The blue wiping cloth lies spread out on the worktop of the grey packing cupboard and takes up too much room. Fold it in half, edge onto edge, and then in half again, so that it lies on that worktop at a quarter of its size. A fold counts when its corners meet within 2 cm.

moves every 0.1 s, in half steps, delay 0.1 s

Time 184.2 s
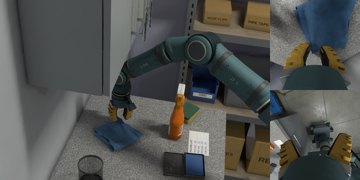C536 R678703549500600500595500469087e708610483 L497752552500600499404500470028e560656521

L489498499502540499500
L490500497502540499500
L489500496500540500500
L488498497501540502500
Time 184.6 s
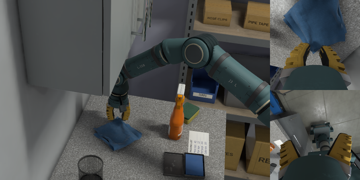C536 R678703549500600500595500469087e708610483 L495752552500600500400500499028e558657519

L488498497500540500500
L490498497500540500500
L490500497500538500500
L490498497500538500500
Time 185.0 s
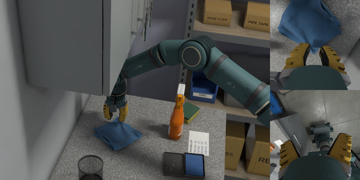C536 R678703549500600500595500469087e708610483 L493752551500600500404500528028e556658517

L489498496500540500500
L489498496500540500500
L489498499500540500500
L489500499500540500500
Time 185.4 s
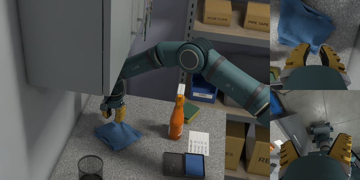C536 R678703549500600500595500469087e708610483 L491751551500600500416500554028e554659515

L489500496500540500500
L490500497500540500500
L489498496500540500500
L490500497500540500500
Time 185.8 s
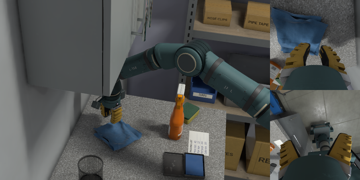C536 R678703549500600500595500469087e708610483 L488751550500600500435500576028e552660513

L489500496500538500500
L488500497500540500500
L488500497500540500500
L489500499500540500500
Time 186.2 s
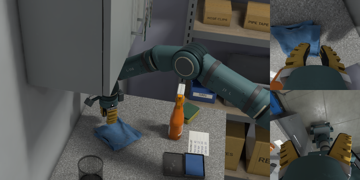C536 R678703549500600500595500469087e708610483 L486751549500600500460500591028e550662512

L488500497500538500500
L489500496500540500500
L489500496500540500500
L489502496500540500500
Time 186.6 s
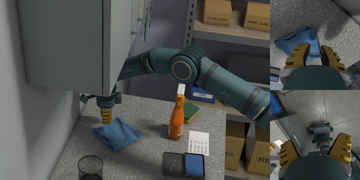C536 R678703549500600500595500469087e708610483 L484751549500600500487500599028e548664510

L488502497500540500500
L488500497500540500500e488510482
L488500497502540499500e489512486
L486500496502538499500e491514492
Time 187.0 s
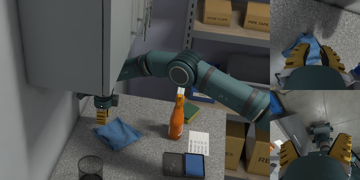C536 R678703549500600500595500469087e708610483 L481751548500600500516500599028e546666508

L489502496500540500500e493512491
L489502496501540502500e493508491
L488502497501540502500
L488500497500538500500
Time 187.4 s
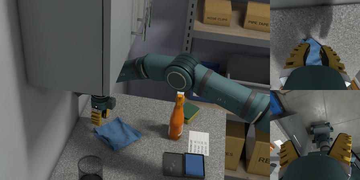C536 R678703549500600500595500469087e708610483 L479751547500600500544500590028e544669506

L489502496500540500500
L489502496500540500500
L489504496500540500500
L488504497500538500500
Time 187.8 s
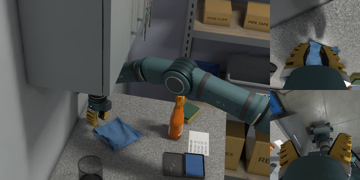C536 R678703549500600500595500469087e708610483 L476752547500600500568500574028e543672505

L488512497500534500500
L488520497500526500500
L490530497500516500500
L496536498
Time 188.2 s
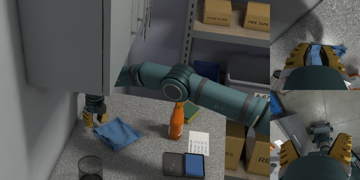C536 R678703549500600500595500469087e708610483 L474755546500600500582500557028e542677504

L500532500
L500522500
L500512500
hold
